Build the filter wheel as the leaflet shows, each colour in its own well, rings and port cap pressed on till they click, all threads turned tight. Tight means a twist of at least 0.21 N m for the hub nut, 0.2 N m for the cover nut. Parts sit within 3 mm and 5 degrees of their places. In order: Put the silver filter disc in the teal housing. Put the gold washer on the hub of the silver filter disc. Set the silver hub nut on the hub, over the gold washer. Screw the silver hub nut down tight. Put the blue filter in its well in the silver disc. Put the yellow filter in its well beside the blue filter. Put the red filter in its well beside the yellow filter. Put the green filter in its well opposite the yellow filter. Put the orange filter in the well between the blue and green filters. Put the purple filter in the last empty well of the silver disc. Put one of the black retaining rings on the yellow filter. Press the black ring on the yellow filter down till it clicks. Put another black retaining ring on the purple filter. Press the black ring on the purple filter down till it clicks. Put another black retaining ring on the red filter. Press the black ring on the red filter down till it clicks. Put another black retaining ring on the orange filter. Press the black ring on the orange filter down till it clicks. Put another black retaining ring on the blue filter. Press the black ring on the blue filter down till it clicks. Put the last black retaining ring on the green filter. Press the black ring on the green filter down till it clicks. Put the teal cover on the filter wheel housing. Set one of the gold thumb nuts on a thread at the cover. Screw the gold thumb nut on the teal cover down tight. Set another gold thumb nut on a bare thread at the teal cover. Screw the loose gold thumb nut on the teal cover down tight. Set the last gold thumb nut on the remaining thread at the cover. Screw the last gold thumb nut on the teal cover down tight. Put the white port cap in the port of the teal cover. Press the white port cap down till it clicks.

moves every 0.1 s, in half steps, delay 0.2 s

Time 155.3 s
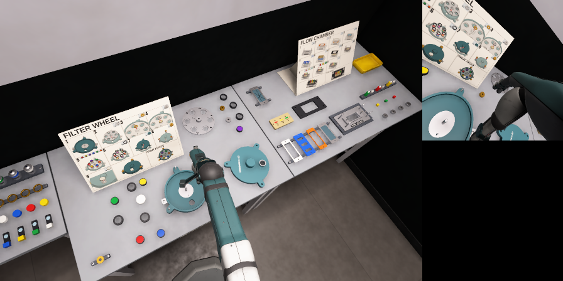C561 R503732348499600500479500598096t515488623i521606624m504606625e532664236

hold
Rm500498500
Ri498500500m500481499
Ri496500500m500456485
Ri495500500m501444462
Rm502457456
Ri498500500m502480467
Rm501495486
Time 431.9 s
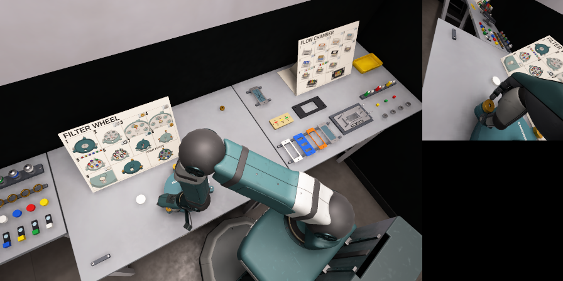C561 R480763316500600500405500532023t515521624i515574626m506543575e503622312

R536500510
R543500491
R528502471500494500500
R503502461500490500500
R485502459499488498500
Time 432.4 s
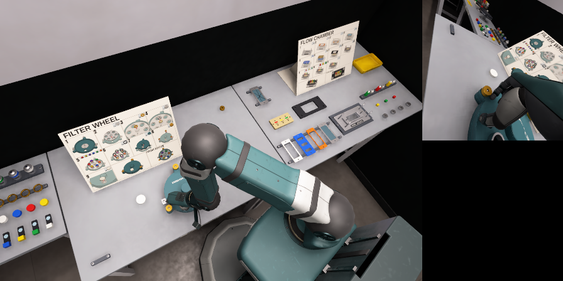C561 R488763316500600500406500535022t516521624i515573626m506543574e504623314

R471502462499486498500
R457502482i500505500
R451500505i500504500
R473500525500504500500
R498498537500510500500
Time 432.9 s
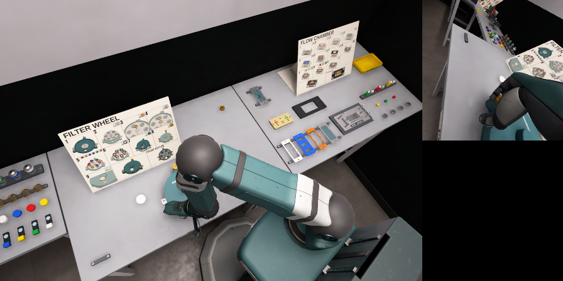C561 R482763309500600500404500527022t515521624i515572625m506543575e502622308

R510498535500510500500i500499500
R510500526500508500500
R493500511500502500500i499496500
R477500496500496500500
R480500492
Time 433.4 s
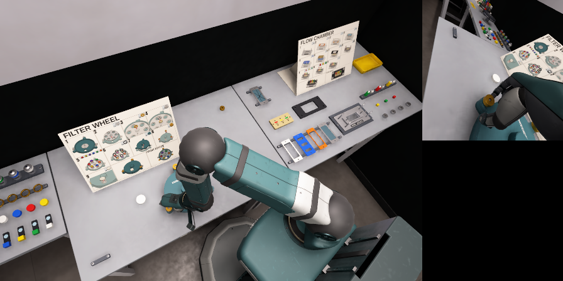C561 R481763317500600500406500533023t516521624i515574625m506543575e503622313

hold
hold
R500500500
hold
hold
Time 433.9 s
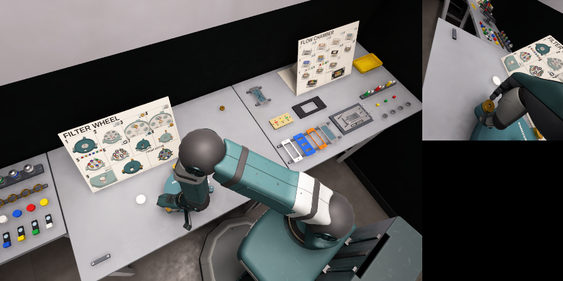C561 R478763316500600500405500531022t515520624i515573625m506543574e503622311

R499500498506490500500i501499500
R501500497514480497500t499501500i500499500
R501500496519472495500
R500500494524464496500t500501500
R500500494529458498500
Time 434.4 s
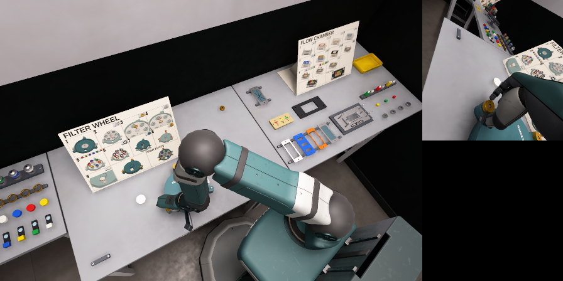C561 R477763316502600509402500518022t515521624i515572625m506543574e503622310

R502500495532456499500
R502500495533458503500
R504502494534460507500
R504504494535462509500
R504504494533466509500
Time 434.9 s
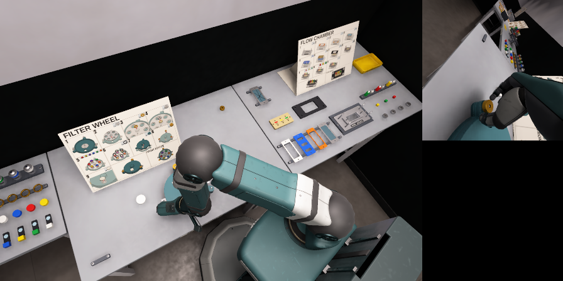C561 R478763315492592538402500479021t515522624i515572625m506543574e501625307

R505504496527474509500
R503502497518484508500t500504500i500494500
R501500497510492505500
Rt500504500i500494500
Rt500504500i500494500
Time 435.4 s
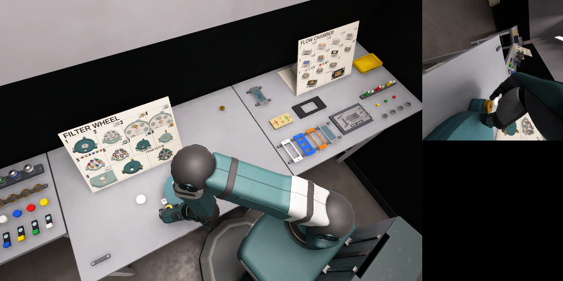C561 R478763315476581553409500459018t515523624i515569626m506543574e499631306

Rt500504500i501494500
Rt500504500i501494500
Rt500506499i501492498m500500499
Rt501518495i503481493m500500497
Rt503529489i505470486
